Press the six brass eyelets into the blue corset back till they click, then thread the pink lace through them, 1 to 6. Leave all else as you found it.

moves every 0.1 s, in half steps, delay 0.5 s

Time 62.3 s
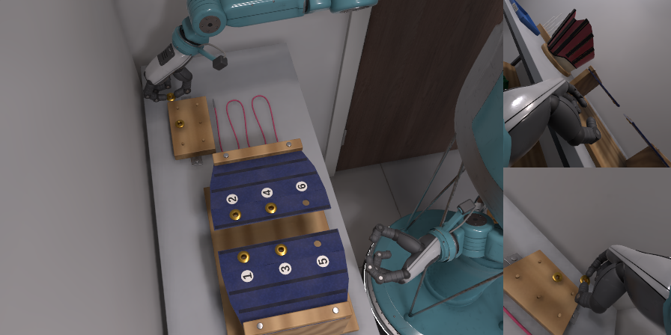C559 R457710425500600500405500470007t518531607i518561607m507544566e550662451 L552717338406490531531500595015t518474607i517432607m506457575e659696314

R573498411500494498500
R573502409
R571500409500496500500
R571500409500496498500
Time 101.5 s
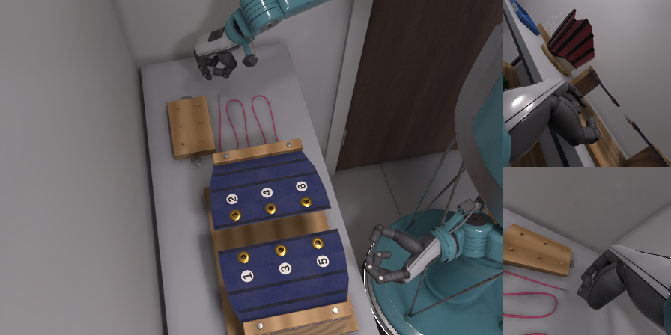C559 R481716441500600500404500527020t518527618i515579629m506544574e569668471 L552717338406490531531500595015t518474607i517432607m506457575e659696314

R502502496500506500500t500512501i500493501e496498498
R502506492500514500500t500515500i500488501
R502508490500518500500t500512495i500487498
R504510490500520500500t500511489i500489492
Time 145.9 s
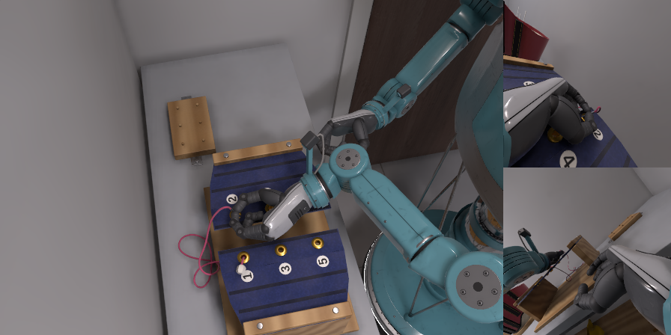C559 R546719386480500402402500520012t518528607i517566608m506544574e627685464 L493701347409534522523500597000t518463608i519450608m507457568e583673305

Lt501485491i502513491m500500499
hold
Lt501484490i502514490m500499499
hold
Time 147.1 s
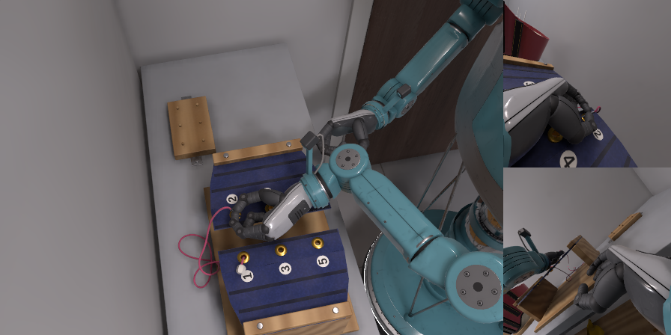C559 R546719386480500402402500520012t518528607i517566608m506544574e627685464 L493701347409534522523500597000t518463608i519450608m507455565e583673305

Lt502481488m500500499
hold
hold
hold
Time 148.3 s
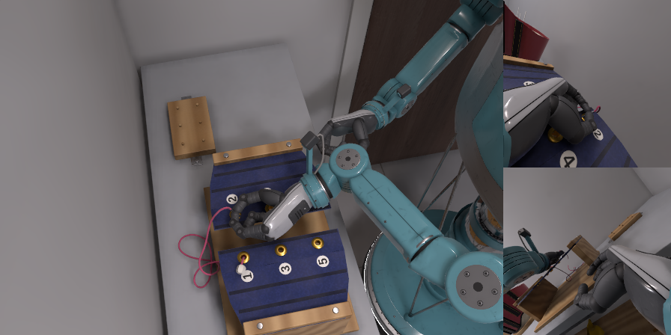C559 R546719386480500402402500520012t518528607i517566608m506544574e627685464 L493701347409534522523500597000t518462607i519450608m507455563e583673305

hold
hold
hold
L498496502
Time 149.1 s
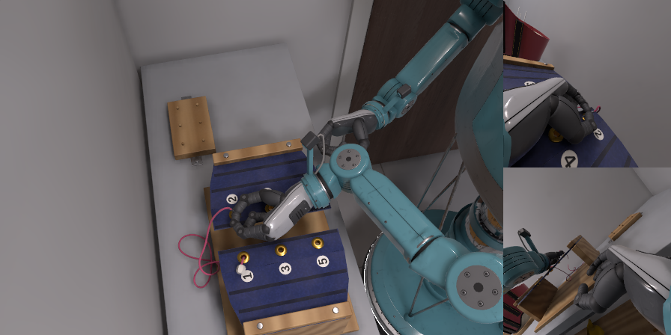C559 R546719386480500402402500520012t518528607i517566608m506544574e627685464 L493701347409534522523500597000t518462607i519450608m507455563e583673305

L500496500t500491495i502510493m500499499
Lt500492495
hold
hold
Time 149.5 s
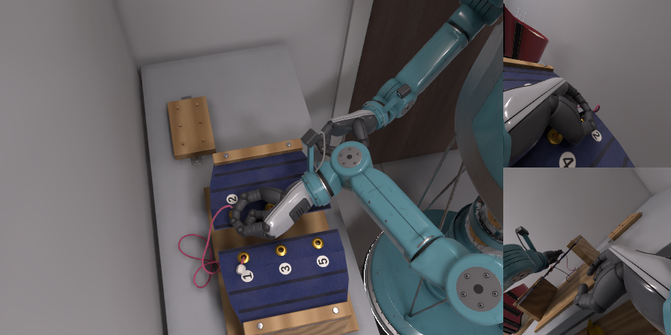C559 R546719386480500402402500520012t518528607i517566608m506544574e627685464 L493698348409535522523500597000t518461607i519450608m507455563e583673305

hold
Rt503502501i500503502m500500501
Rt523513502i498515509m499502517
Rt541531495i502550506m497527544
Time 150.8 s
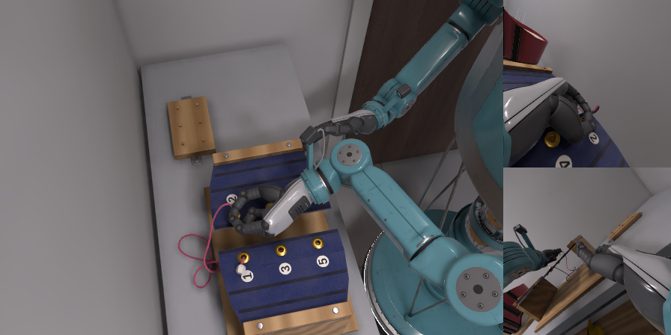C559 R546719386480500402402500520031t565597577i525638602m504647609e627685464 L493697348409534522523500597000t517462607i519450608m507454562e583673305

Rt471462497i500460497m504462452
Rt481477494
Rt491490495i501493498m500498491
Rt497497497i500497499
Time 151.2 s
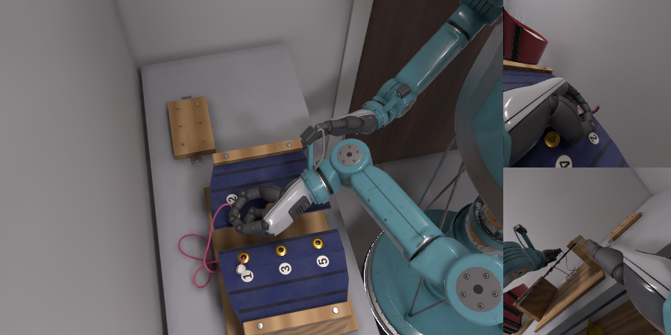C559 R546720386480500402402500520000t555589585i518604624m503604626e627685464 L493697348409534522523500597000t517462607i519450608m507454562e583673305

R496488498506498500500 L494494496500504502500
R488468494520496501500t497498499i500501500 L484486489502510502500
R484452493530492503500t498498499i500500501 L471476477502516504500e507502464
R482446493534490503500 L463468469502522506500e512506456
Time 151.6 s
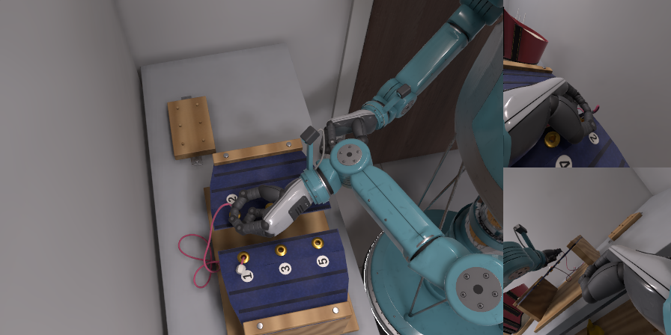C559 R546719386480500402402500520000t526549584i517551625m506544577e627685464 L493697348409534522523500597000t517462607i519450608m507454562e583673305

R482444493536490503500 L464468453502526508500t500491495
R482444491536490503500 L474466435502530508500t501489494i503512491m500501501
R480444489534490503500 L489472420502532506500t501487493i503513490
R478448487534490503500 L503478418502530504500t501489494i503512491
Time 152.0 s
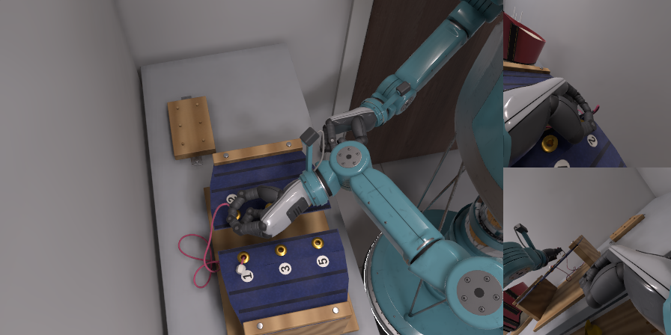C559 R544716386482509402402497518000t522545581i517548624m506544574e626682468 L490695346409533526528499596000t517462607i519450608m507454562e583672300

R477452483536490503500 L509482426502526502500t500490495i502511492m500500499
R477458481536490505500 L508486440502520502500t500492496i502510493
R475462479536490505500 L505492460502514502500
R473466477534490503500e400484502
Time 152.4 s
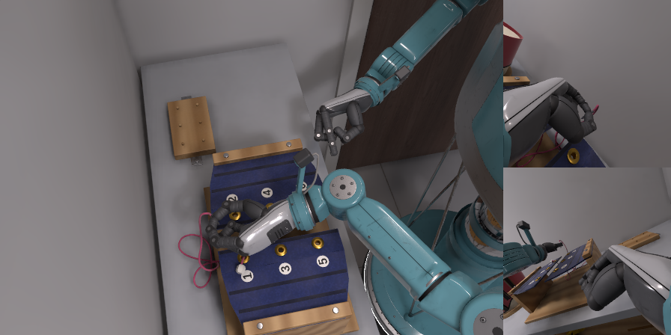C559 R540705384488533406401492510000t521544580i517547624m506544574e620677476 L484688336415528544545500589000t517462607i519450608m507455563e586670283

R473470475534490503500e398488490 L500500496m500500501
R471476473536490503500e403496473 Le496494498
R471480469536490503500e408504455
R469484465536488503500e412508443
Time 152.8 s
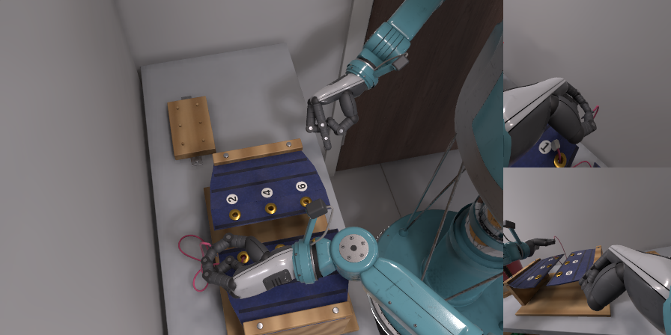C559 R536696381494556417401488500000t521544580i517547624m506544574e604675480 L486685323423526558560500580000t517462607i520450608m507455562e592666268

R467488463536488501500e414508433
R467492461536490503500e417504425
R466496457536490503500
R464500455536490503500
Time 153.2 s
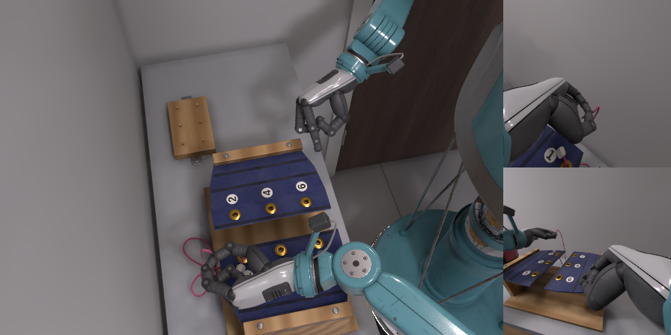C559 R530691376497575433401488490000t521544580i517547624m506544574e583674475 L486685322424526559561500579000t517462607i520450608m507455563e592665267

R462500453536490503500
R462502453534490503500
R464502453534490503500
R466504457532490503500
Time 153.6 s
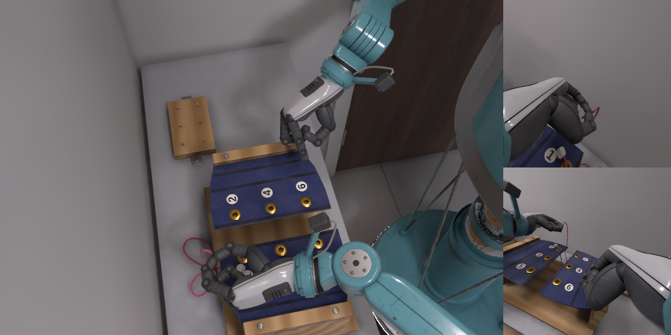C559 R524690369501589455403490479000t521544580i517547624m506544574e566675460 L486685321424526559561500579000t517462607i520450608m507455563e592665267

R471504463528492503500
R477502471524494503500
R485500481516496503500
R494500490
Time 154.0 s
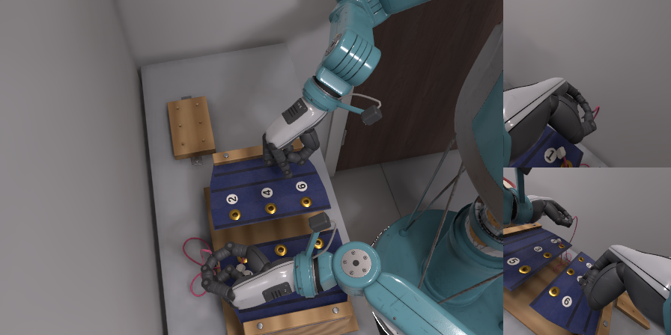C559 R516691360502598479405495470000t521544580i517547624m506544574e553671442 L486685321424526559561500579000t517462607i520450608m507455563e592665267

hold
hold
hold
R482504493500498500500
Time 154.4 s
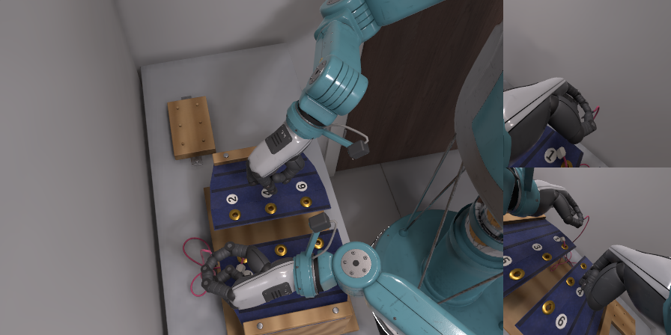C559 R510691354501600499407500464000t521544580i517547624m506544574e548667430 L486685321424526559561500579000t517462607i520450608m507455563e592665267

R462508487
R445512480500496500500
R441514478
R449514482498496500500
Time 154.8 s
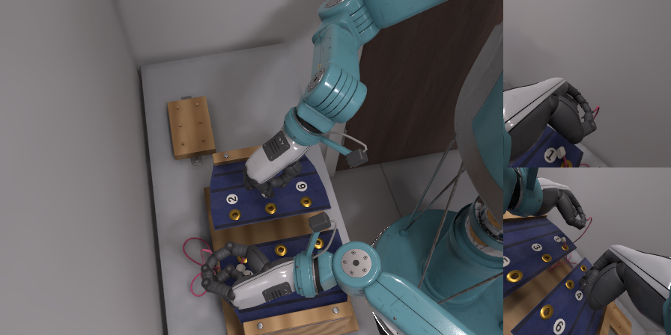C559 R510691353500600500407500464000t521544580i517547624m506544574e548667430 L486685321424526559561500579000t517462607i520450608m507455563e592665267

R461516485
R476520493
R488522496500500502500
R498524498
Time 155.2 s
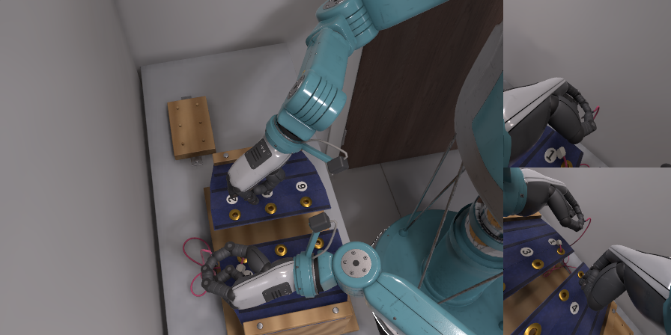C559 R500694350500600501407501462000t521544580i517547624m506544574e546665426 L486685321424526559561500579000t517462607i520450608m507455563e592665267

R500526500
R500524500e502504506
R502530502
R504536502
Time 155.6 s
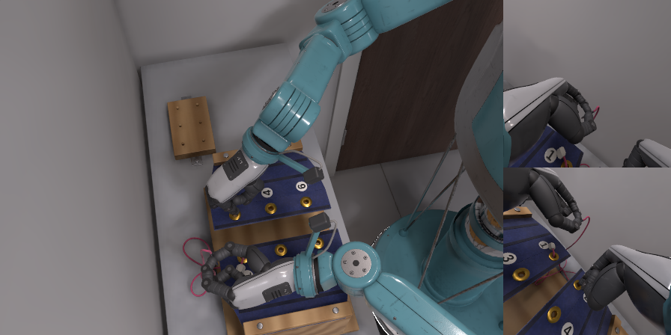C559 R494697348501600500408501461000t521544580i517547624m506544574e545664423 L486685321424526559561500579000t517462607i520450608m507455563e592665267

R504540502i499503501
R506540502
R508538502i499507502
R508524504i498508503
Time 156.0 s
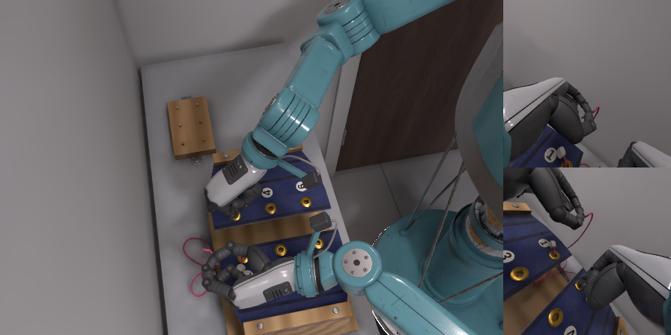C559 R494699347499600499408499461000t521544580i518545623m506544574e546665423 L486685322424526559561500579000t517462607i520450608m507455563e592665267

R508508504i498509503
R506490502i498509503
R508478502i499507502
R526470509
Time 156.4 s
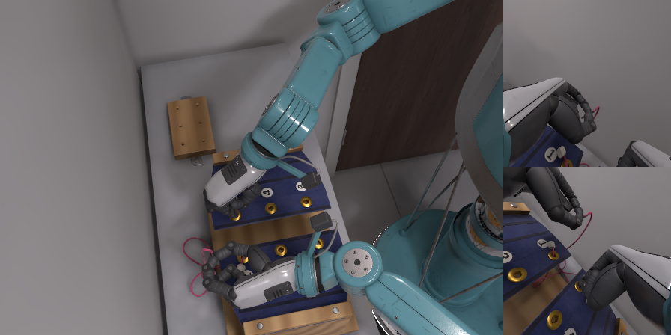C559 R493700347498600498408497461000t521543580i518542623m506544574e546665424 L486685322424526559561500579000t517462607i520450608m507455563e592665267

R549474518500502500500i500498499
R557480522500504500500i501496499
R555484520i501496499
R545488516502504498500 Li502510492
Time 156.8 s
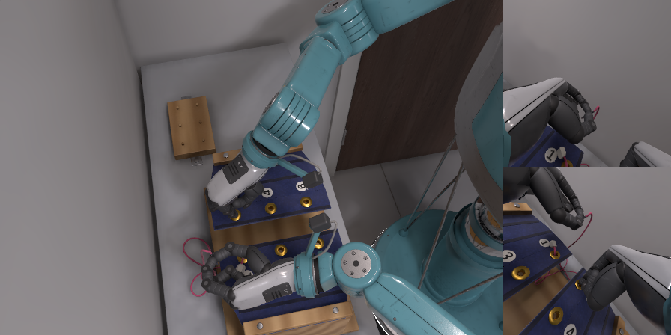C559 R494697348500600500408500461000t521544580i517551626m506544574e545664424 L486685321424526559561500579000t517462607i520450608m507455563e592665267

R534492513i500499500
R520494507
R508498502500500500500
hold
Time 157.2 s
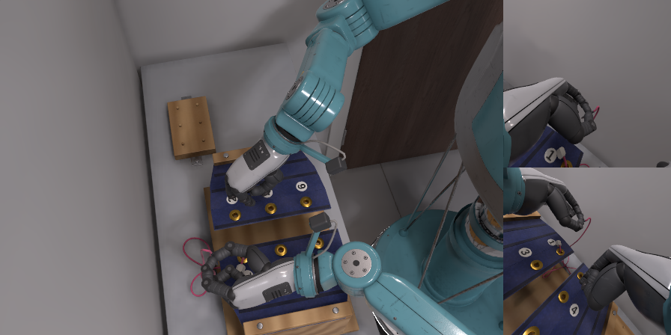C559 R505693351499600499407499462000t521544580i517549625m506544574e547666429 L486685321424526559561500579000t517462607i520450608m507455563e592665267

hold
hold
R513498518486504498500e509506534 Lt500494498i502509493
R525496535474508497500 Lt501495498i502508494
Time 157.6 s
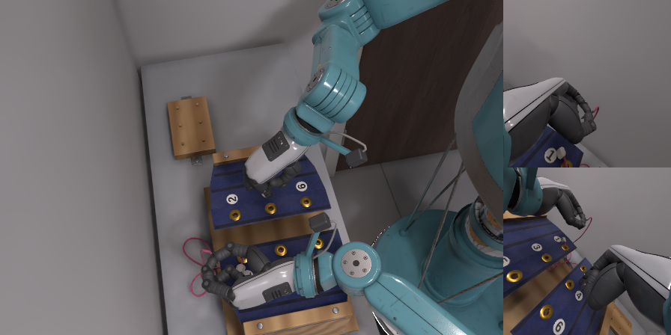C559 R510691353500600500407500464000t521544580i518547624m506544574e548667430 L486685321424526559561500579000t517462607i519450608m507455563e592665267

R534496547466510497500 Lt500496498i501506495
R538496547466510497500 Li501505496m500500501
R538498547466510497500 Lt500497499m500501503
R536498547464510497500 Lm500501504
R536498547464510495500
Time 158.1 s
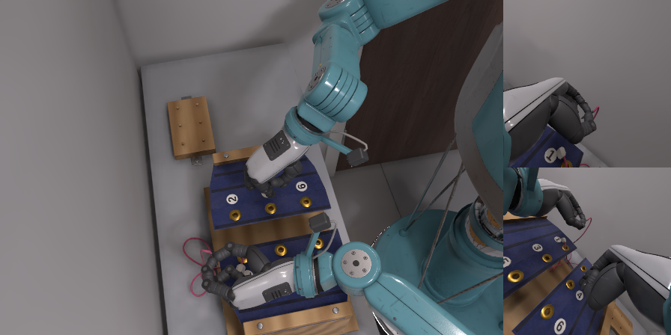C559 R511691355501600494406498466000t521544580i518547624m506544574e550669436 L486685321424526559561500579000t517462607i519450608m507455563e592665267

R536500545464510495500
R536506543464510497500
R533510541466510497500
R531514537466510497500
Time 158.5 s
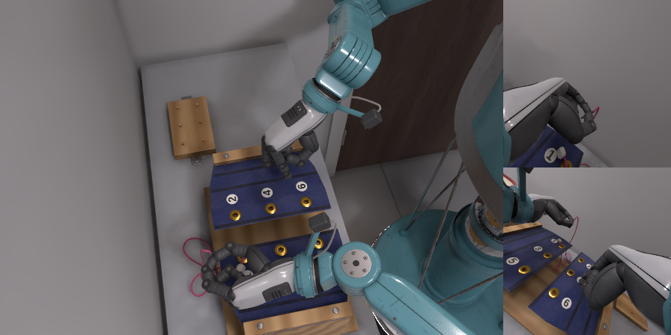C559 R519690364501595469404492474000t521544580i518547624m506544574e561674454 L486685321424526559561500579000t517462607i519450608m507456565e592665267

R529516533464510497500
R531522531464510497500
R529526529464510497500 L500500504500498500500
R527532527464510497500 L497502518500492500500
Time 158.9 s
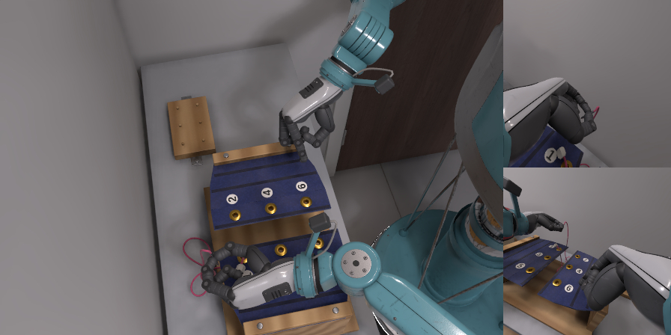C559 R526690371500586448402489482000t521544580i518547624m506544574e573675467 L486685321424526559561500579000t517462607i519450608m507456567e592665267

R525536523464510497500 L493506538498486498500
R525540521466510497500 L488512560498478498500
R525544519466510497500 L487514577498470498500
R523548515464510497500 L491516584498466496500
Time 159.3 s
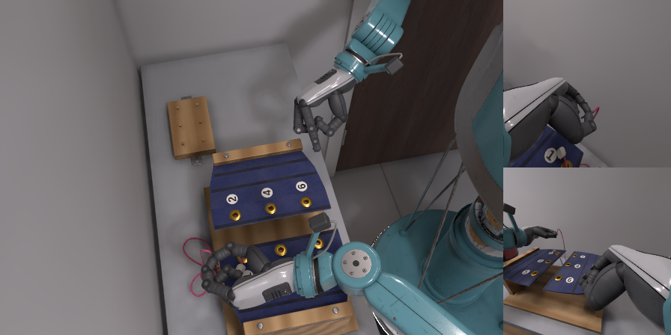C559 R532692378497570428401488492000t521544580i518547624m506544574e591673479 L486685321424526559561500579000t517462607i519450608m507456567e592665267

R520552513464510495500 L499516584498464496500e468512623
R518556511464510495500 L523520571498466496500e484510609
R518556509464510497500 L542524555498470496500e495508582
R520554505466510497500 L543528535500478498500e500504552
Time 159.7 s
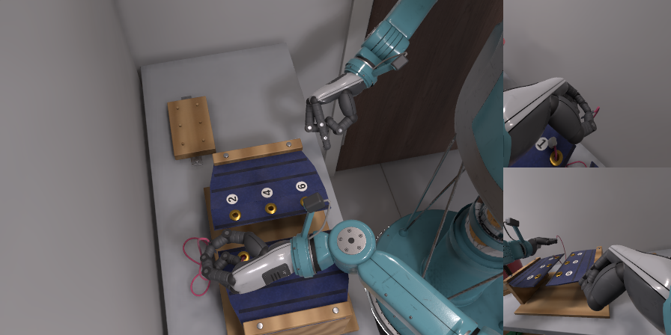C559 R538700383492547412401489503000t521544580i518547624m506544574e614675479 L484687330417527549551500586000t517462607i519450608m507456567e586670282

R518552505468510497500 L529530517500484500500e501504532
R512542504474508497500e517524459 L514530508
R508532504482506499500e511518468 L504528502500498498500
R506516502490504500500e503508484 L500514500
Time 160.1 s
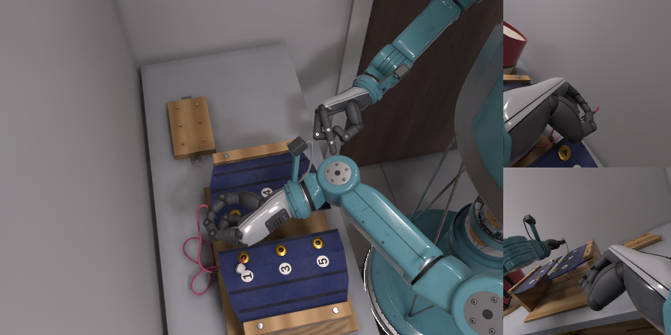C559 R542710385486523404401494513000t521544580i518547624m506544574e625680471 L486691345409530528529500596000t517462607i519450608m507456567e583672303

Re500502496 L500506500
hold
hold
R500500500
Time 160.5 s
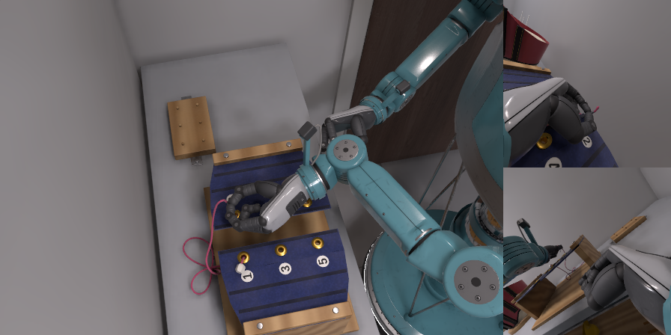C559 R545719386480503402402499520000t521544580i518547624m506544574e628685463 L491696348407530519520500598000t517462607i519449608m507456567e583673308

hold
hold
L498504500
L496506500
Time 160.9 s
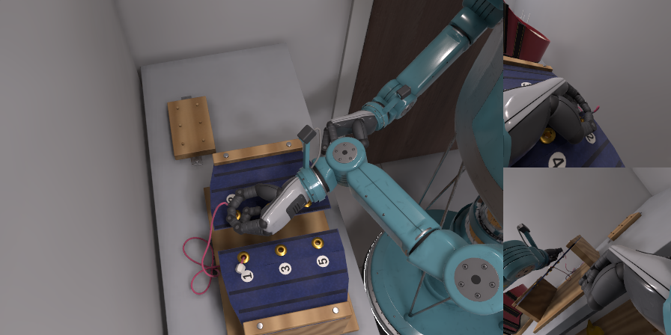C559 R545720386479500402402500521000t521544580i518547624m506544574e628685463 L491698348407531519520500598000t517462607i519449608m507456567e583673309

L498508500
L500508500
L500508500
L500506500
L500506500
L502504500
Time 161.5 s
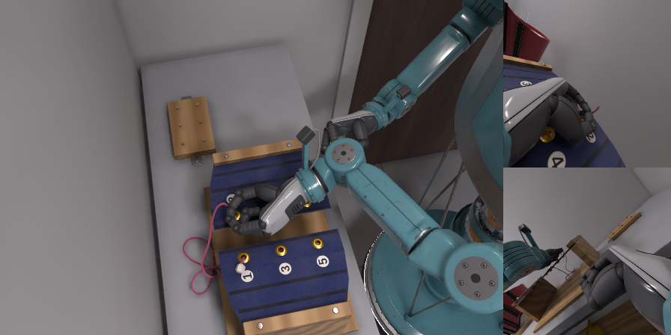C559 R545720386479500402402500521000t521544580i518547624m506544574e628685463 L491699348407531519520500598000t517462607i519449608m507456567e583673309

L504504500500500498500
L506504498500500496500
L508504498
L506502498498502498500
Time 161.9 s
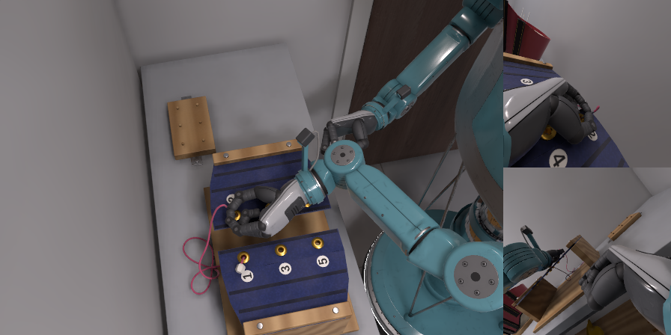C559 R545720386479500402402500521000t521544580i518547624m506544574e628685463 L491700348407531519520500598000t517462607i519449608m507456567e584674310

L506504498
L508504498500502496500
L510504498500502496500
hold
